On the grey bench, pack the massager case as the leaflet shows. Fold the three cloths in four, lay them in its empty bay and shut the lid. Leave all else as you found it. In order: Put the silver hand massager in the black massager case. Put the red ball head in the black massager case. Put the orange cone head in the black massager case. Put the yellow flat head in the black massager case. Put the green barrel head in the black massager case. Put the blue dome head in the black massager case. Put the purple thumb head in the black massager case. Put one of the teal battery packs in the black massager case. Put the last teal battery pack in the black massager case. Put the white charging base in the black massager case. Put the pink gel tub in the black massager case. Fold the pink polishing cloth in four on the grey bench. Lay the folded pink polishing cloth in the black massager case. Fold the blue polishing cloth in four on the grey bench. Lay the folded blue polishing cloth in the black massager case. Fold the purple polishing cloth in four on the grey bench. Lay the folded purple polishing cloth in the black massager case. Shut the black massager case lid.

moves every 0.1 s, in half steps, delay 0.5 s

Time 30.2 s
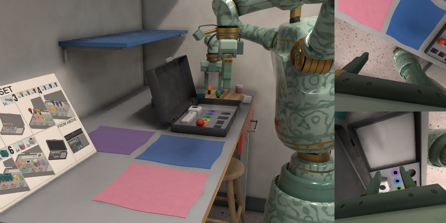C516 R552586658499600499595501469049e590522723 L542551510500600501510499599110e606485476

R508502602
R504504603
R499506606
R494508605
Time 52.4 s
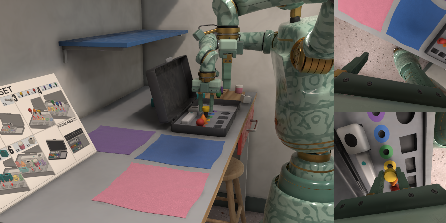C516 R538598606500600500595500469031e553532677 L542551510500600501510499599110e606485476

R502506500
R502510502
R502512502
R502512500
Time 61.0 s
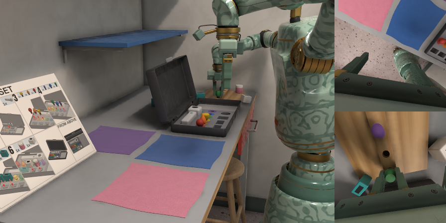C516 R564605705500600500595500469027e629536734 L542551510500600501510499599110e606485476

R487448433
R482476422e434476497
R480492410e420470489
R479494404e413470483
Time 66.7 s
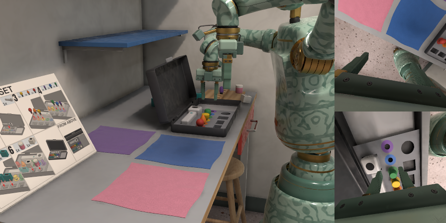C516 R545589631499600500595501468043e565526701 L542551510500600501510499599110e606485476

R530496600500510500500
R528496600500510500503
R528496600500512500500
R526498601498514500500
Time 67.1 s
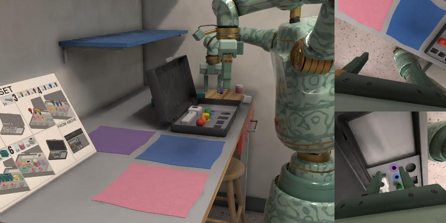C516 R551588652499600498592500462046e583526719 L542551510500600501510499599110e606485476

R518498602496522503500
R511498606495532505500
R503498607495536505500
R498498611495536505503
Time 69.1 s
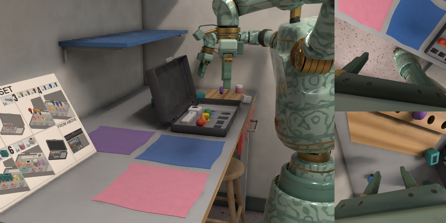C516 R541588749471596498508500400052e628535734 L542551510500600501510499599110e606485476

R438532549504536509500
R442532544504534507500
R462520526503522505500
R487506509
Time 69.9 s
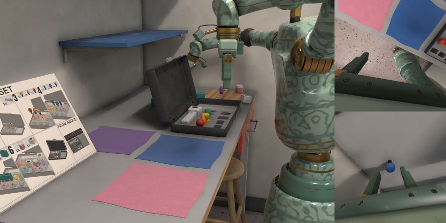C516 R519599768463592516460499408052e604534730 L542551510500600501510499599110e606485476

R487532505
R488530502
R488530502
R488528502
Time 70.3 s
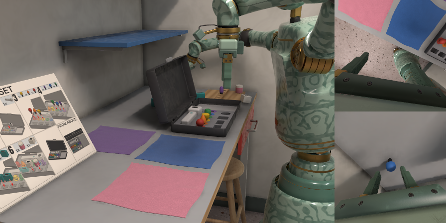C516 R518599768462591516459500409052e604535730 L542551510500600501510499599110e606485476

R492518502
hold
hold
R502498500500500500497
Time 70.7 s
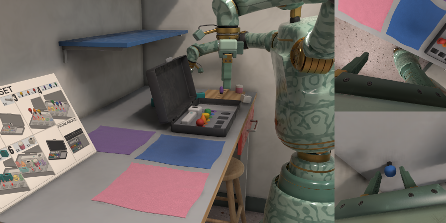C516 R515607769463591516459500409049e598538728 L542551510500600501510499599110e606485476

hold
R500500500500500500497
hold
R502498500500500500497
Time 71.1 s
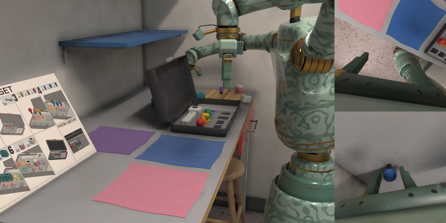C516 R514609770462591516459500409049e596540727 L542551510500600501510499599110e606485476

R502498500
R500498500500500500497
hold
R502500500500500500497
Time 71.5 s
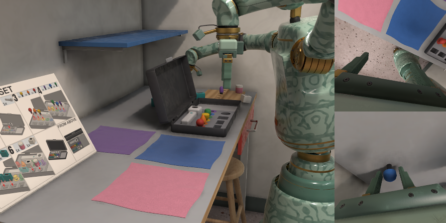C516 R514609770463591516459500409044e596540727 L542551510500600501510499599110e606485476

R502500500
R502498500500500500497
hold
R500498500500500500497
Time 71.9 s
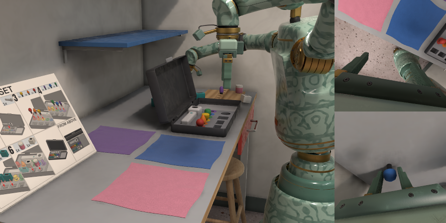C516 R514609770463591516459500409038e596540727 L542551510500600501510499599110e606485476

hold
hold
hold
R502484500
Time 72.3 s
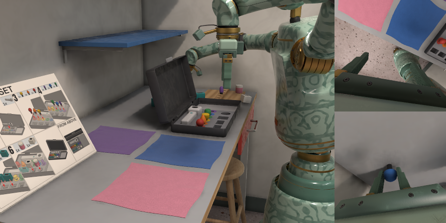C516 R514609770463591516459500409031e596540727 L542551510500600501510499599110e606485476

R507468496
R529444484500492500500
R549430472500482500500
R558440462500474500500
R555462458500468500500
R554476455498464500500
R554480453498464498500
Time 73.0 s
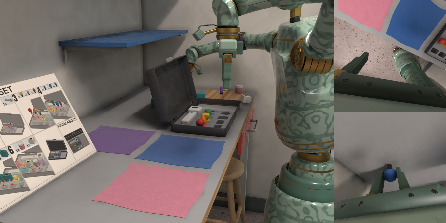C516 R516605769463591516460500408031e602536729 L542551510500600501510499599110e606485476

R555482448498464498500
R553484447498462500500
R550488445500462500500
R547490442500464498500
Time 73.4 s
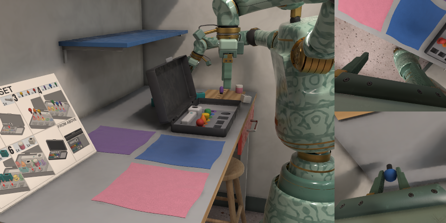C516 R527593761460591509480501402031e620534734 L542551510500600501510499599110e606485476

R545492440498464498500e542514494
R543492438498462498500e539516492
R540494437498462500500e533514493
R538496433498462500500e529510494
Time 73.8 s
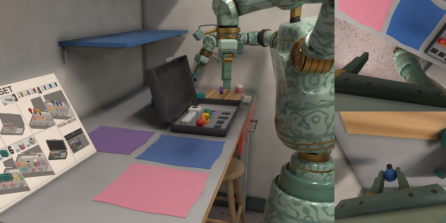C516 R539590750459591498507500400031e633536734 L542551510500600501510499599110e606485476

R533498430498464498500
R530500425500464498500
R528500415500464500500
R523498410498464500500
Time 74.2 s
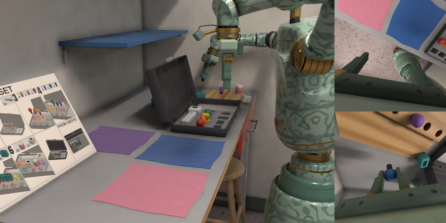C516 R548588737461591487534501406031e642539733 L542551510500600501510499599110e606485476

R519500402498462498500
R515500401498464498500e482498502
R511498400498464500500e472500504
R506498399498464500500
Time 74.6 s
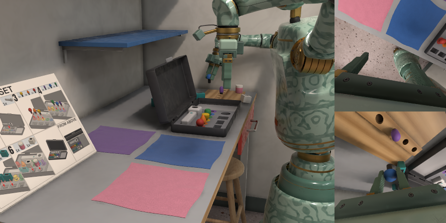C516 R555588721467591477558501418031e646540732 L542551510500600501510499599110e606485476

R498498400500468500500
R491500402500472500500
R485502403498480500500
R483502404498488500500
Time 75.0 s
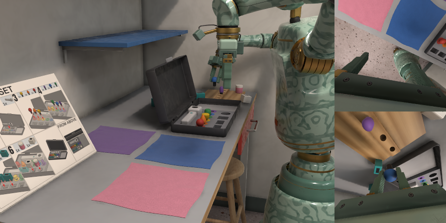C516 R559588700474591469578500437031e643539732 L542551510500600501510499599110e606485476

R480504400498490500500
R478508398498492500500e395476484
R475510397498492500500
R472512402500492500500
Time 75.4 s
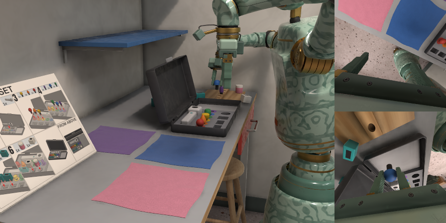C516 R558588678482592464590500456031e629535734 L542551510500600501510499599110e606485476

R473516404500492500500
R473520407498494502500
R473534414498496502500
R476544421e420518445
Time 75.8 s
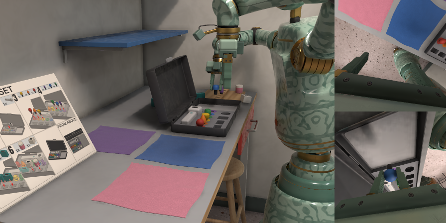C516 R554590656485591462593500463031e606530731 L542551510500600501510499599110e606485476

R484530452e452510463
hold
R500500498
hold
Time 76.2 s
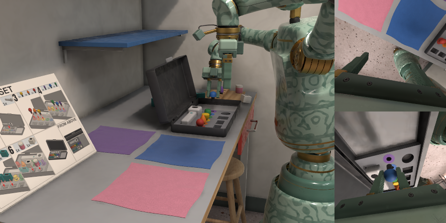C516 R548594636487592462595500469031e583531720 L542551510500600501510499599110e606485476

hold
R498504500
R496510501
R498512500
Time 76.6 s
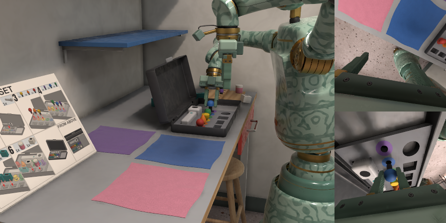C516 R545599628487591462595500469031e577532715 L542551510500600501510499599110e606485476

R500514500
R500514502
R500512502
R502512500
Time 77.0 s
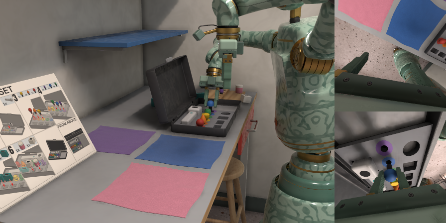C516 R545600627487591461595500469031e576533715 L542551510500600501510499599110e606485476

R502518500
R500520500
R500514500
hold
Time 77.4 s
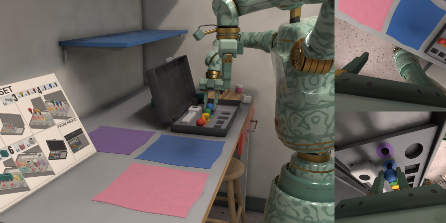C516 R545603627487591461595500469031e576534714 L542551510500600501510499599110e606485476

hold
hold
R500500500500500500510
hold
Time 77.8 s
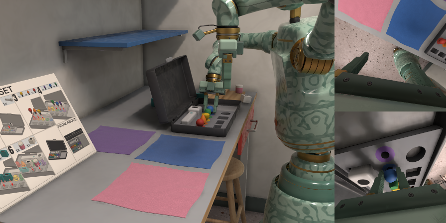C516 R545606627487591461595500469031e576536714 L542551510500600501510499599110e606485476

hold
R502496500
R502480500
R500460500
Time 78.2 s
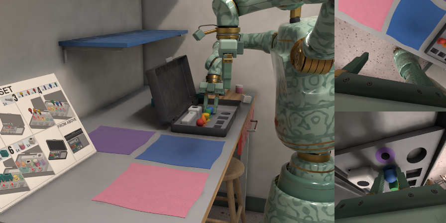C516 R545607627487591461595500469041e576536714 L542551510500600501510499599110e606485476

R500448500
R502448500
R500466500
hold
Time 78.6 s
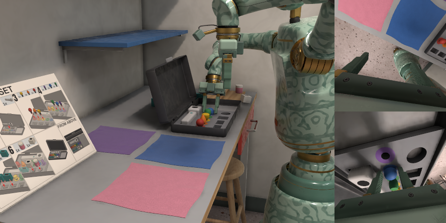C516 R545605627487591461595500469041e576535714 L542551510500600501510499599110e606485476

hold
R502500500
R503498505
R511486536505500497500
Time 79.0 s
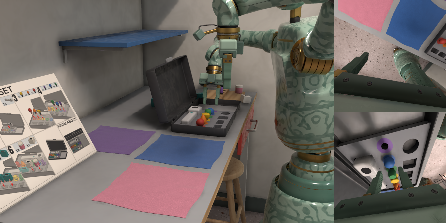C516 R545595628487591461595500469041e577531715 L542551510500600501510499599110e606485476

R520476571513500495500
R526474589515500495500e561472539
R527478593515500495500e567474538
R527482595517500495500
R525486593517500495500
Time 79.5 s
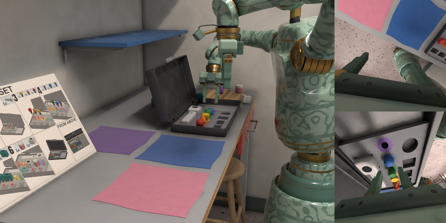C516 R545595629488592462595500469041e580530717 L542551510500600501510499599110e606485476

R525488595517500495500
R525490597517500495500
R525492595515500495500
R523494597515500493500
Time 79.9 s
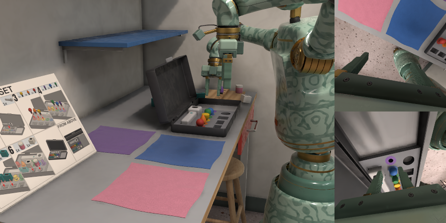C516 R550590648490595472595500469041e594525726 L542551510500600501510499599110e606485476

R525498597515500495500
R525500597513500495500
R525502597509500496500
R523502597509500496500
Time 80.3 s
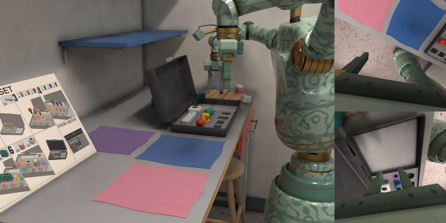C516 R556588668494598483595501469041e610527731 L542551510500600501510499599110e606485476

R523502595510502498500
R525504595510502498500
R527506593507500496500e546530493
R526510589507500496500e540528494
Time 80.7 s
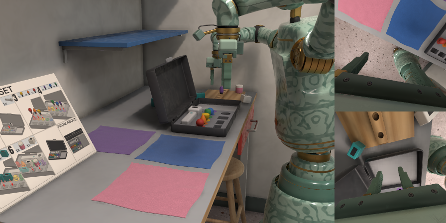C516 R561587689497600492595500469041e625532734 L542551510500600501510499599110e606485476

R523526585e535524493
R524540577
R516530548
R505510517
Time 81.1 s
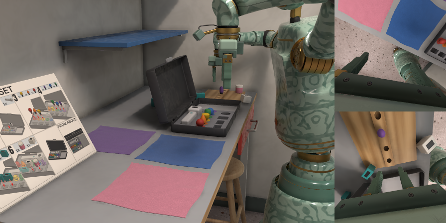C516 R566588709499600497595500469041e637539733 L542551510500600501510499599110e606485476

hold
hold
R502514500
R502528500500500500497
